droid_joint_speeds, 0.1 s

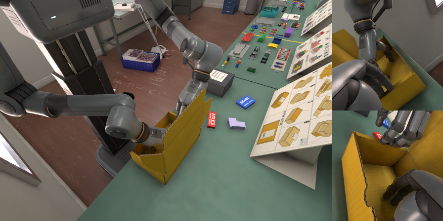R joints -5 13 -33 102 17 -55 -15, 448 -57 819, 1 -1 -100, 71 71 0, 51, tips 16 13 124, 27 81 125, 6 80 125, -16 80 121. L joints 14 34 -34 106 65 -72 -53, 456 95 888, 2 1 -100, 0 100 1, 49, tips 17 -14 124, 26 -79 125, 6 -79 123, -16 -80 121. Torso joints 788. Base. Camera 664 -267 1347, -44 51 -73, 80 60 -6

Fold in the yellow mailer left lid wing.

[0.01, 0.00, 0.00, -0.01, 0.00, 0.00, 0.00, 0.63, 0.010, 0.007, -0.004, 0.000, 0.000, 0.000, 0.000, 0.000, 0.000, 0.000, 0.000, 0.000, 0.01, 0.00, 0.00, -0.01, 0.01, 0.00, 0.00, 0.41, 0.000, 0.000, 0.000, 0.000, 0.000, 0.000, 0.000, 0.000, 0.000, 0.000, 0.000, 0.000, -0.001, 0.000, 0.000, 0.00]
